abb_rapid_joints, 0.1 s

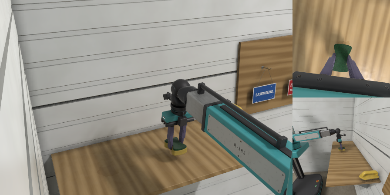R joints -1 98 95 0 -87 1, 706 14 65, 17 1 -98, 1 -100 -1, 41. Torso joints 679. Camera -279 533 691, 87 -35 -34, -39 -92 -5
MoveAbsJ [-1.1,97.5,95.1,0.4,-87.5,0.7], vmax, fine, tool0;
g_MoveTo 40.9;
Set_torso [679.0];

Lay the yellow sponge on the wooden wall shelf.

MoveAbsJ [3.7,97.7,88.9,0.8,-87.8,-4.0], vmax, fine, tool0;
g_MoveTo 39.1;
